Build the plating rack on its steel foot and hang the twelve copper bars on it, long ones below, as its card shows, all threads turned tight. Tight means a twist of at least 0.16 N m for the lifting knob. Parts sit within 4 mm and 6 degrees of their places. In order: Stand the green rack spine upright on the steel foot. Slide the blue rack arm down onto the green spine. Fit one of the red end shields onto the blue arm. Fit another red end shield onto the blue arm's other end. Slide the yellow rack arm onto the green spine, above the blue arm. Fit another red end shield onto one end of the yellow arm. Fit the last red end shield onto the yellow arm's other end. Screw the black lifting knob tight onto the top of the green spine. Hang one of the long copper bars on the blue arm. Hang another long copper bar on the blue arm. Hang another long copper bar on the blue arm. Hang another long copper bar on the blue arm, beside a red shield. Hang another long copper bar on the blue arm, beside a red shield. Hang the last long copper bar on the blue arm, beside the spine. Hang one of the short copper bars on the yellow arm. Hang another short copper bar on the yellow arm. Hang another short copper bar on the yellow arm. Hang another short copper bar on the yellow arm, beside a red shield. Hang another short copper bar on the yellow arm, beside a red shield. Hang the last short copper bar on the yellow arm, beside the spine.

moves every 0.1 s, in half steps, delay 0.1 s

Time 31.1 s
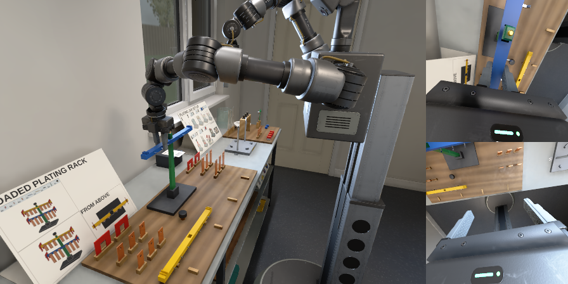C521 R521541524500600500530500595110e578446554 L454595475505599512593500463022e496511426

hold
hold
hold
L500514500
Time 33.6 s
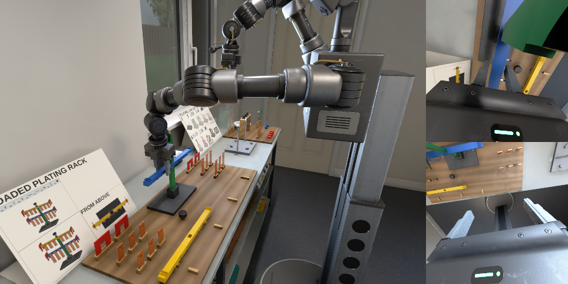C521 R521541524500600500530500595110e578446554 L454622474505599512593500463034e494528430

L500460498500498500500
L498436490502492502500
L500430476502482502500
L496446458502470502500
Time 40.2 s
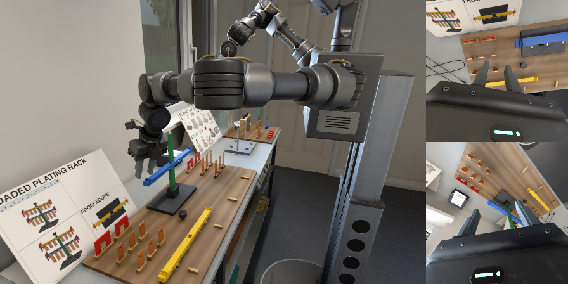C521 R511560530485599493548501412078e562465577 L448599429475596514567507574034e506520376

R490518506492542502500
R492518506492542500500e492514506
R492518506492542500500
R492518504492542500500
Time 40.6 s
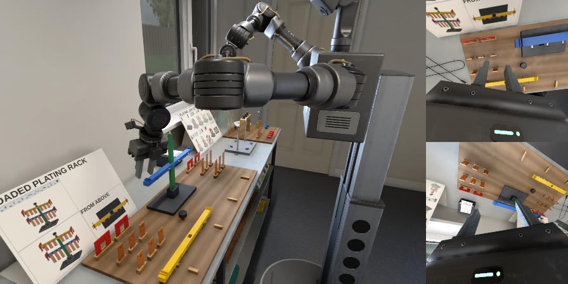C521 R509563531483598492521496402078e560469579 L448599429475596514567507574034e506520376

R490518504492542502500
R490518506492542502500
R492516506492540500500
R494514504494534500500
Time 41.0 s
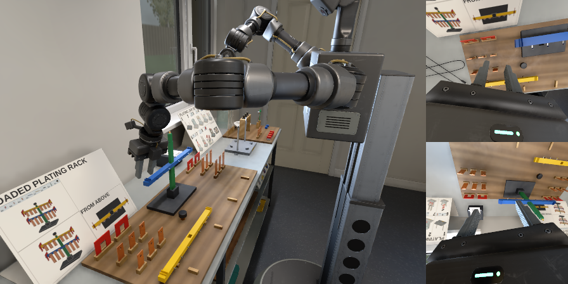C521 R507567532480598492492491401078e558473581 L448599429475596514567507574034e506520376

R494512502494528500500
R496510500496520500500
R496504502498514502500
R498502502
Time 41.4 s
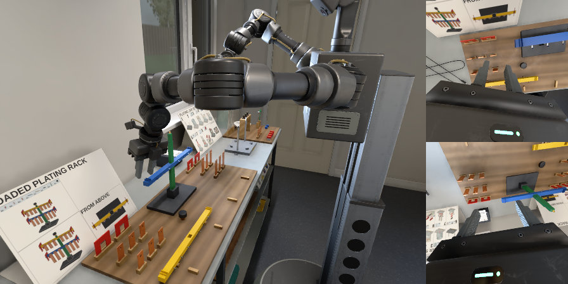C521 R506569532479597493474487404078e556475582 L448599429475596514567507574034e506520376

R500500500500502500500
R502500500
hold
hold
R498502500498506500500
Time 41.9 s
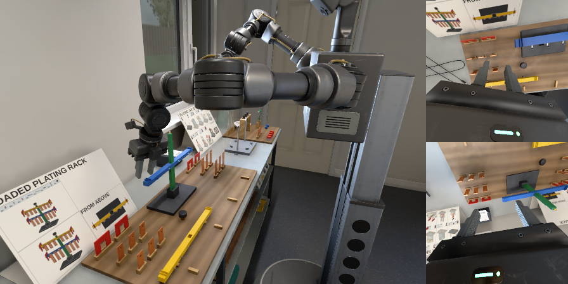C521 R506569532478597493473487405078e556476582 L448599429475596514567507574034e506520376

R498506502496514500500
R496510502494524500500e496506502
R496514504492534502500e496508502
R492516504492540502500
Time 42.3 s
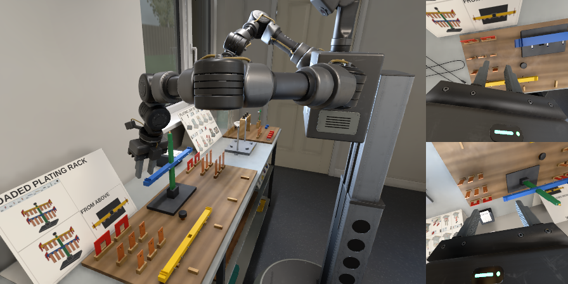C521 R505570532477597493462484409078e556477582 L448599429475596514567507574034e506520376

R492518506492542502500
R490518506492540502500
R490518506490540500500
R490520506490542500500
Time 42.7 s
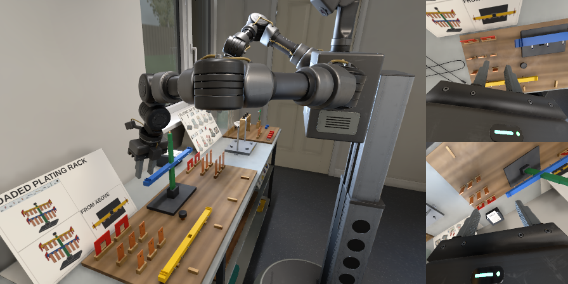C521 R504574533474596494439479424078e554479583 L448599429475596514567507574034e506520376

R490520506490542502500
R490522506490542502500
R490520506490540502500
R490522506490542502500e490516498
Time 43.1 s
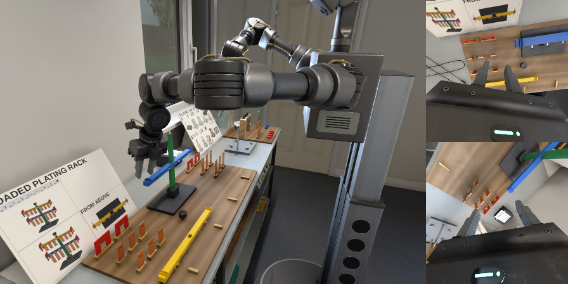C521 R502578535472596495420474446078e552484584 L448599429475596514567507574034e506520376

R490522508490542502500
R488522508490542502500
R488524508490540500500
R488524508490540500500
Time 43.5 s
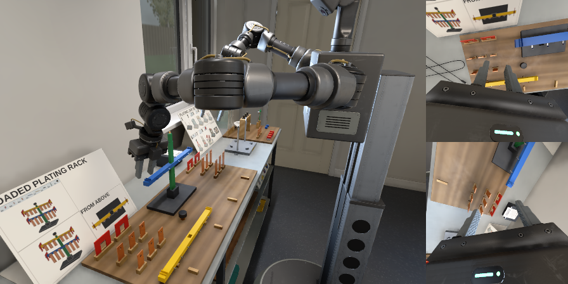C521 R499582536470595497409470472078e550488585 L448599429475596514567507574034e506520376

R490526508490540502500
R490526508492540502500
R488528508490540502500
R486528508490542502500
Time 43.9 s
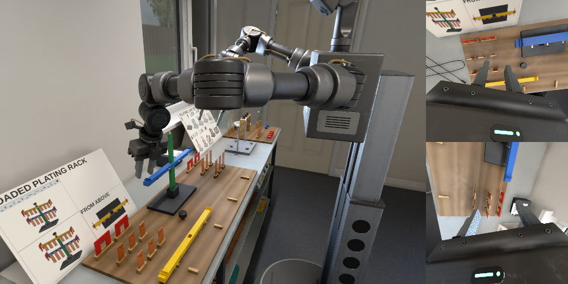C521 R497587538469595499405469500078e548493585 L448599429475596514567507574034e506520376

R486530510490542502500
R488530510490540502500e490524498
R488532510490540502500e490524496
R486530510490540504500
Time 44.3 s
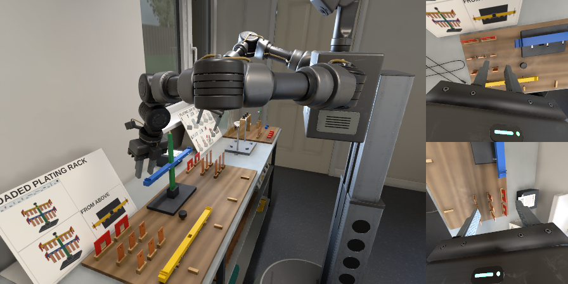C521 R494593539468595501409469529078e546499585 L448599429475596514567507574034e506520376

R488532512490542502500
R486534514488542504500
R486536512488540504500
R484536512488540504500
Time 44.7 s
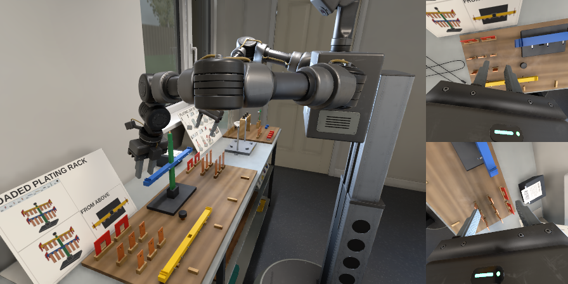C521 R492600542466594503422470555078e544505585 L448599429475596514567507574034e506520376

R486536512488540502500
R484536512490540502500
R486538514490540504500e492532494
R486540514488540504500
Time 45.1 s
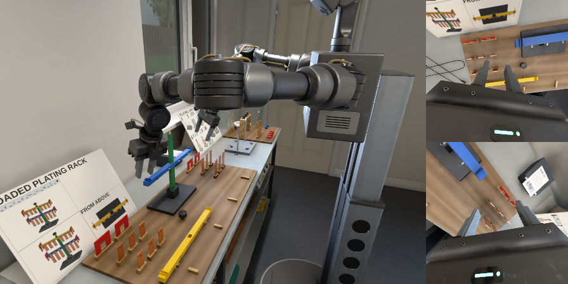C521 R489607544466594506441474576078e542513585 L448599429475596514567507574034e506520376

R484540514488540504500
R484542514488542504500
R484540514488540504500
R484540514488540504500
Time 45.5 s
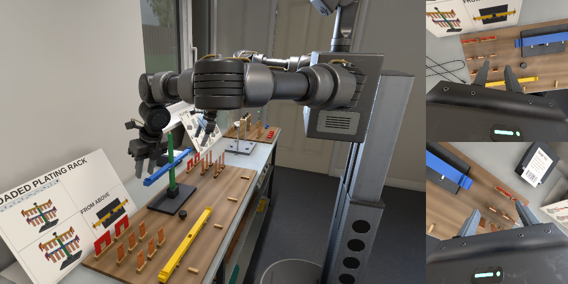C521 R485615547466594508465479591078e541520584 L448599429475596514567507574034e506520376

R484542516488540504500
R484544516490540506500
R484544516490542506500
R484544514488542506500e498540490
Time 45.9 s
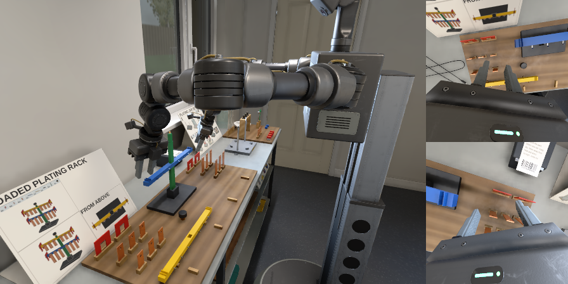C521 R482624550465593510492486599078e541529584 L448599429475596514567507574034e506520376

R484544516488540506500
R486544516488538506500
R486542516490536504500
R488536514490532504500
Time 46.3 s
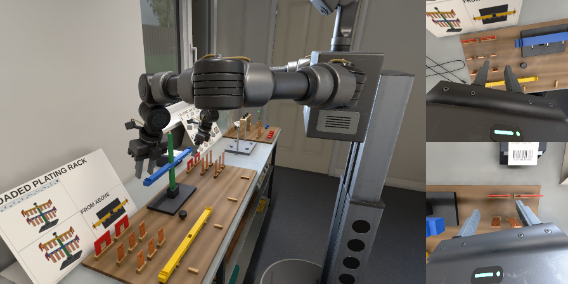C521 R479632553465593512519494598078e541537583 L448599429475596514567507574034e506520376

R490530512492528504500
R492522508494520504500
R494514506498512502500
R498506502498506502500
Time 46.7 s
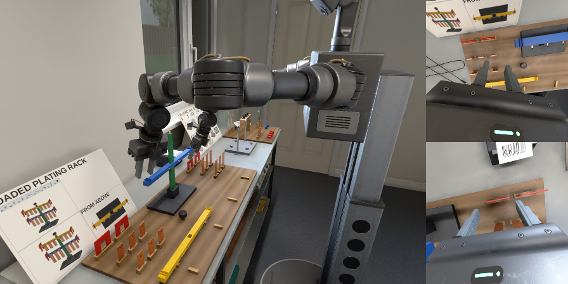C521 R477638555465593514536500593078e541543581 L448599429475596514567507574034e506520376

hold
R500500500500500500500
hold
hold
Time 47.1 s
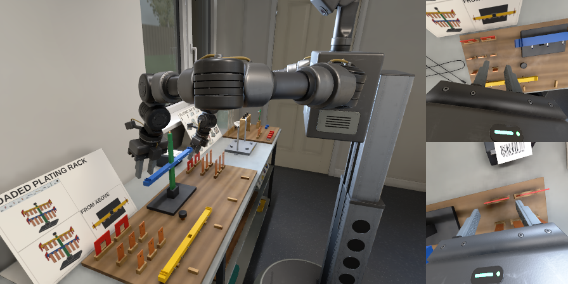C521 R477639555465593514537500593078e542544581 L448599429475596514567507574034e506520376

hold
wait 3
R494516502500500502500
R488532504
R482550506e496532472
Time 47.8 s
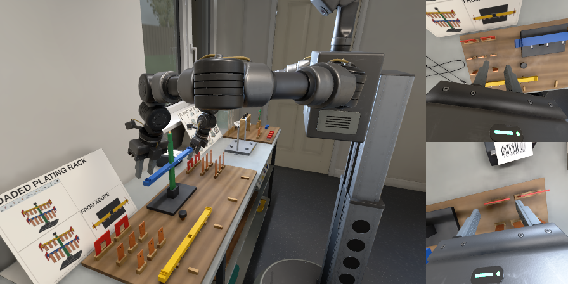C521 R476640555465593514537500593078e541545581 L448599429475596514567507574034e506520376

R480554508e496534468
R482546508502500502500
R488532506
R494516504
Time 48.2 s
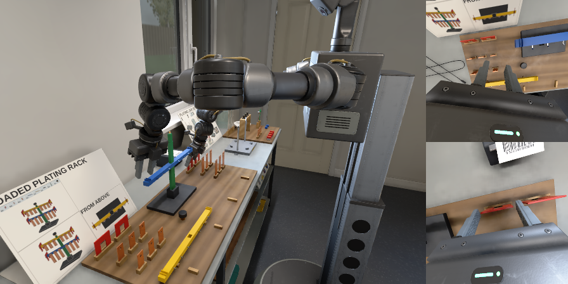C521 R472650557465592514537500593078e541551575 L447599429475596514567507574034e506520376

hold
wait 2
R500500500500500500460
R500500500500500500460
R500498500500500500460
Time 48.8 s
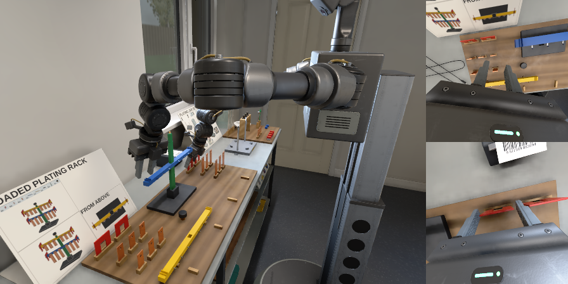C521 R472651557464592515537500593078e541553574 L448599429475596514567507574034e506520376

hold
R500500500500500500460
R500500500500500500490
R500500500500500500490
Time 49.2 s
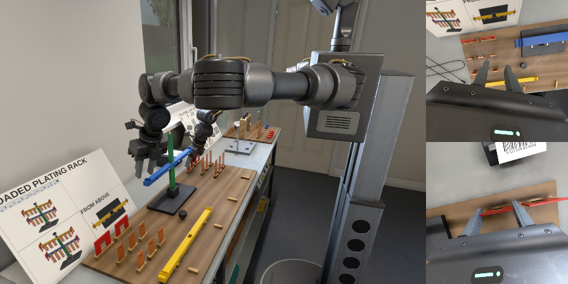C521 R472651557464592515537500593063e541553574 L448599429475596514567507574034e506520376

R500500500500500500490
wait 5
R502480500
R502460498500498500500
R502438494498486500500
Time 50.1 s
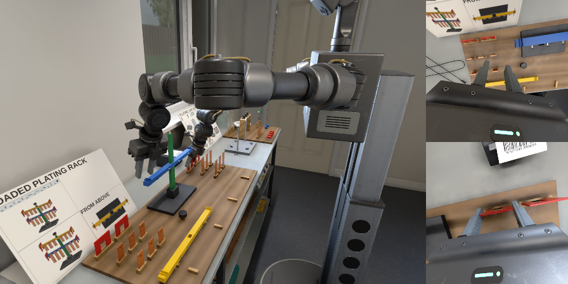C521 R472650557464592515537500593063e541553574 L448599429475596514567507574034e506520376

R506430490500474498500e502440540
R508434488500464498500e502440538
R510444484500458498500e504446534
R510450482500456500500
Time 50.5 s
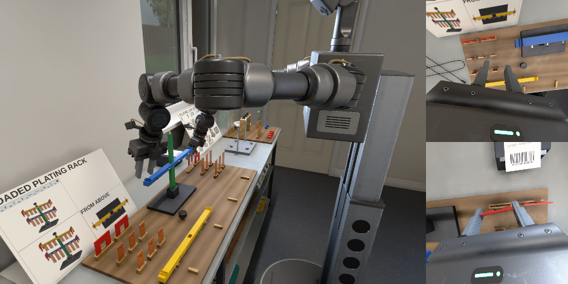C521 R473638555463592509523500597063e541542581 L448599429475596514567507574034e506520376

R508452482500456500500
R508454480500456500500
R508454480500456500500
R508456480500456498500
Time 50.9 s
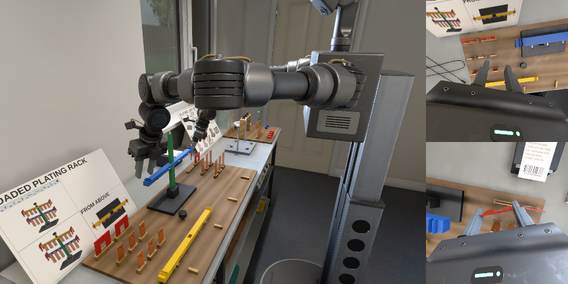C521 R474628552462592498494499600063e543534587 L448599429475596514567507574034e506520376

R508456480498456498500
R508458478498456498500e504460510
R506458478500456500500
R504458476500458500500
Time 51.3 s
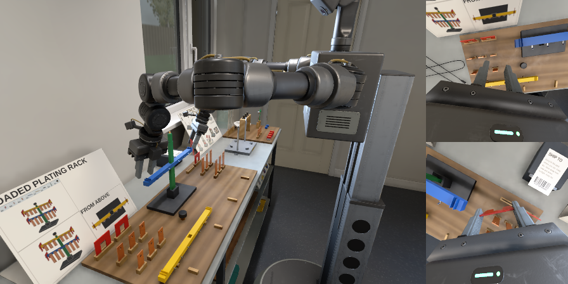C521 R476620547465593486464500593063e544527591 L448599429475596514567507574034e506519376

R506460474500458500500
R506462472500458500500
R504462472500456500500
R502464470500456500500
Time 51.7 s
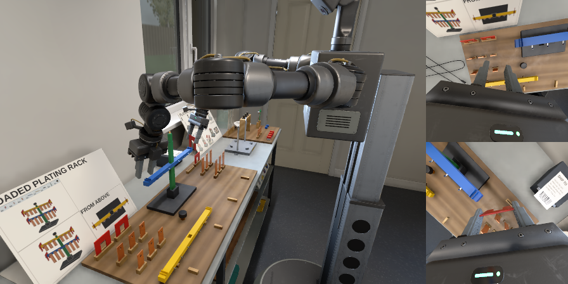C521 R477612542470592477439500579063e544521590 L448599429475596514567507574034e506519376

R500466466500456500500
R496470460500458498500
R492474458500460498500
R490482458500464500500e482482452
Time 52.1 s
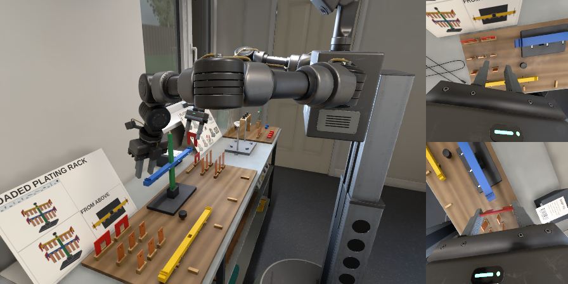C521 R477605536478593469418500558063e542516586 L448599429475596514567507574034e506519376

R490490462500472500500
R490496470500480500500
R492498478500486500500
R496500488
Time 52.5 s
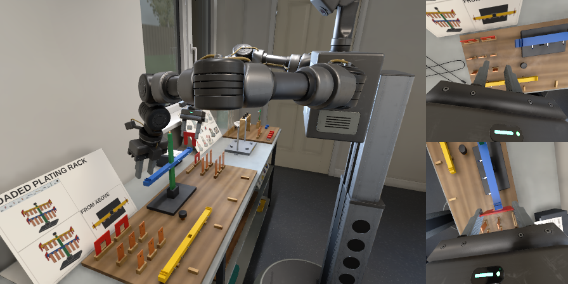C521 R475603528485593466408500540063e539514578 L448599429475596514567507574034e506520376

R498500496
hold
hold
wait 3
R502516500
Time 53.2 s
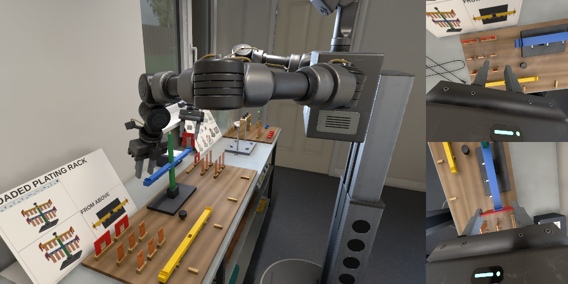C521 R474603527486593465407500537063e538514575 L448599429475596514567507574034e506520376

R502532498
R502550498
R500556500
R500550502
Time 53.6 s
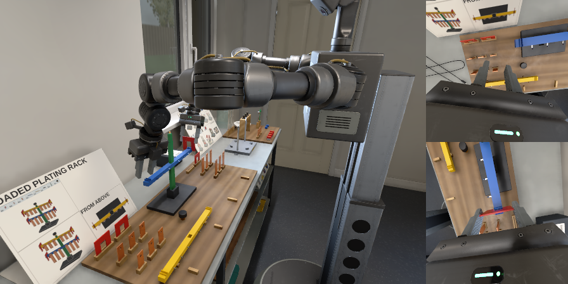C521 R474610527486593465407500537063e538518575 L448599429475596514567507574034e506520376

R502536500500500502500
R502524500
R502518500
R500512502
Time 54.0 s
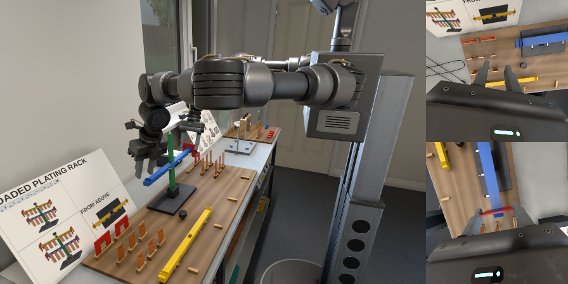C521 R475617527486593465407499537063e537524574 L448599429475596514567507574034e506520376

hold
hold
hold
R502498500500500500513
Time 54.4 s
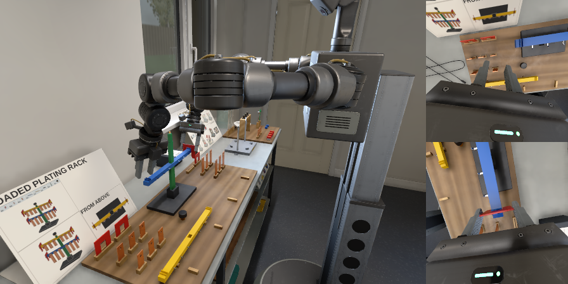C521 R474618527486593465407499537063e537525574 L448599429475596514567507574034e506520376

hold
R500500500
hold
hold
hold
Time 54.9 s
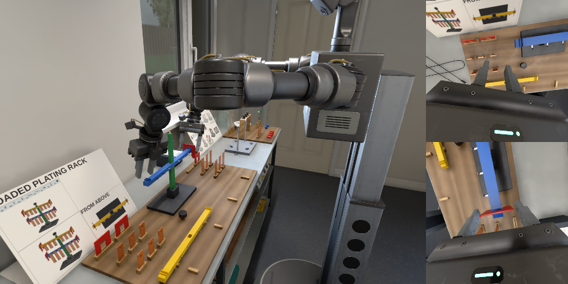C521 R474618527486593465407499537076e537525574 L448599429475596514567507574034e506520376

R506486512 L494514502502496502540
R512474528 L486530502504492502540
R518462546500508500500 L474558502504486502539
R522462556500518498500e526462560 L462578504506480502500
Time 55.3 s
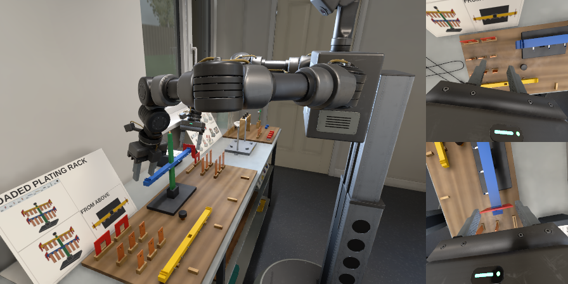C521 R475616529485593465407499537076e538523577 L446602429474595514565507575053e505521377

R518474552500530498500e524468550 L454594502508476504500
R512492538502538498500e518486536 L448598502508474504500
R510504526502542498500e514504530 L448596498508474504500
R508504526502542498500 L450592500508476504500
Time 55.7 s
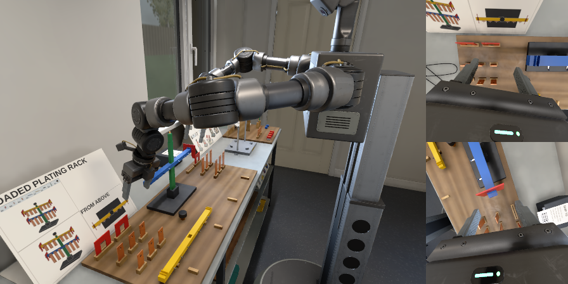C521 R479611538480593469415500553076e543517587 L438619430470594514553504584078e503532382

R510504530502542496500 L456578500508480504500
R512504530502542498500 L466562502506484504500
R512504532502544498500 L476542500504488504500
R514504532502542498500 L484528500502492502500
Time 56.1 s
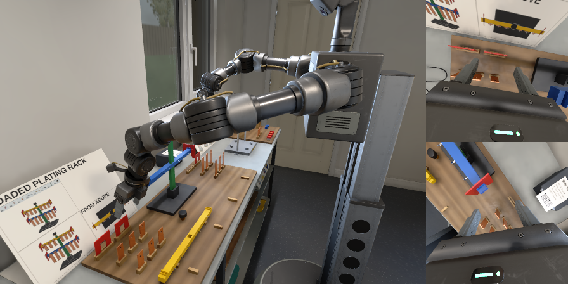C521 R481611544474594477434500575076e545519592 L429635430467593514541500591078e501543391

R514502534502542498500 L490514500
R514502538502542498500e510496516
R516502540502542498500
R518500544502544498500
